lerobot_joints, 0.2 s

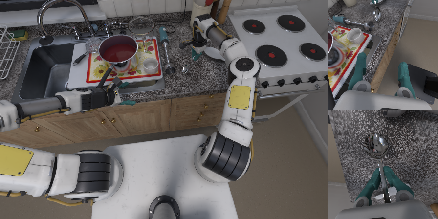R joints 35 83 74 52 106 -83 -100, 609 -256 100, -1 0 -100, 91 42 -1, 0. L joints 87 48 77 146 36 10 40, 380 93 167, 42 -68 -60, -90 -24 -35, 72. Torso joints 761. Camera 6 -8 733, 44 -6 -89, -13 -99 0
{"right_j1.pos": 35.1, "right_j2.pos": 82.6, "right_j3.pos": 74.4, "right_j4.pos": 52.3, "right_j5.pos": 105.6, "right_j6.pos": -82.8, "right_j7.pos": -99.6, "right_grip.pos": 0, "left_j1.pos": 86.8, "left_j2.pos": 47.6, "left_j3.pos": 77.3, "left_j4.pos": 145.5, "left_j5.pos": 35.9, "left_j6.pos": 9.9, "left_j7.pos": 39.6, "left_grip.pos": 100, "t1.pos": 761.4}

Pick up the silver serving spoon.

{"right_j1.pos": 35.8, "right_j2.pos": 82.2, "right_j3.pos": 74.1, "right_j4.pos": 52.9, "right_j5.pos": 106.2, "right_j6.pos": -82.6, "right_j7.pos": -90.4, "right_grip.pos": 0, "left_j1.pos": 86.8, "left_j2.pos": 47.6, "left_j3.pos": 77.3, "left_j4.pos": 145.5, "left_j5.pos": 35.9, "left_j6.pos": 9.9, "left_j7.pos": 39.6, "left_grip.pos": 100, "t1.pos": 761.5}
